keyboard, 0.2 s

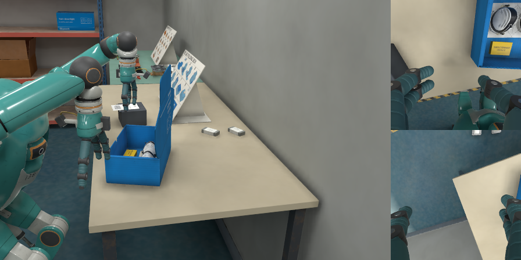R -236 423 772, 0 100 -2, 7 2 100, 126, tips 0 -75 145, 12 74 147, -12 74 147. L -240 430 1294, -1 100 -1, -7 -1 -100, 66, tips 0 42 146, 12 -40 147, -12 -41 147. Base. Camera 591, 1 38 93, 100 -3 0

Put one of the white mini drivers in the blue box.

L> a8 r2 w52
